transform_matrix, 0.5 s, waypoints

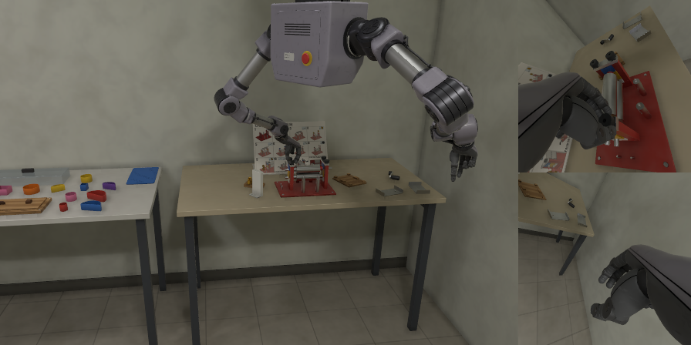R 321 -385 312, 0 0 -100, 94 34 0, 36, tips 15 21 125, 23 72 126, 5 72 125, -11 40 66, -27 38 59. L 273 407 163, -1 0 -100, -100 9 1, 18, tips 16 -30 124, 22 -62 125, 5 -63 125, -12 -42 56, -28 -39 51. Base. Camera -1059 -1082 822, 57 75 -34, 80 -60 0
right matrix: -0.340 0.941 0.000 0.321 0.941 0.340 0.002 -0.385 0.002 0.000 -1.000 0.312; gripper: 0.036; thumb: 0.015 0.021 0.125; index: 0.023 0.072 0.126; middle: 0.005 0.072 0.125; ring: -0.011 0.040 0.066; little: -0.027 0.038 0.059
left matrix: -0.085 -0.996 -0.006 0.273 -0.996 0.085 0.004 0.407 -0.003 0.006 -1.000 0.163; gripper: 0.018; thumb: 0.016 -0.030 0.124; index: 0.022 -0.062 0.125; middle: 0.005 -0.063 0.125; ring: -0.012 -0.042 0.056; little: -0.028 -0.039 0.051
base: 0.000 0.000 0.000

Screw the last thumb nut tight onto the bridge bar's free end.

right matrix: -0.339 0.941 0.000 0.321 0.941 0.339 0.001 -0.385 0.001 0.001 -1.000 0.312; ring: -0.012 0.040 0.066
left matrix: -0.865 -0.502 -0.005 0.272 -0.502 0.865 0.001 0.410 0.004 0.004 -1.000 0.163; gripper: 0.003; thumb: 0.016 -0.045 0.119; index: 0.021 -0.056 0.123; middle: 0.005 -0.055 0.122; little: -0.027 -0.040 0.051
